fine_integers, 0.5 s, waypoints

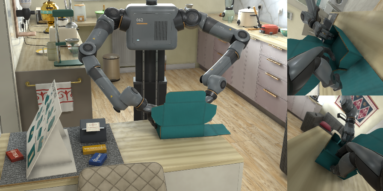R 507 15 919, -1 21 -98, -8 97 21, 5, tips 17 31 123, 24 53 123, 6 53 124, -14 44 56. L 512 217 928, 40 7 -91, -24 97 -4, 28, tips 17 -16 108, 27 -77 109, 6 -44 75, -13 -40 66. Base. Camera 2189 -117 1686, -94 3 -34, 3 100 0
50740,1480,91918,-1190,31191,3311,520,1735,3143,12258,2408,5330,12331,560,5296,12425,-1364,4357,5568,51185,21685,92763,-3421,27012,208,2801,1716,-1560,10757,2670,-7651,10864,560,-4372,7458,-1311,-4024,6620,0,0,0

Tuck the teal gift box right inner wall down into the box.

50752,1564,90555,-1133,31361,3283,0,1737,4077,12049,2407,5125,12281,560,4800,12225,-1342,4342,5595,48301,22242,92806,-7747,28475,-395,2802,1720,-1503,10775,2657,-7641,10878,560,-4363,7458,-1337,-4085,6566,3,0,4
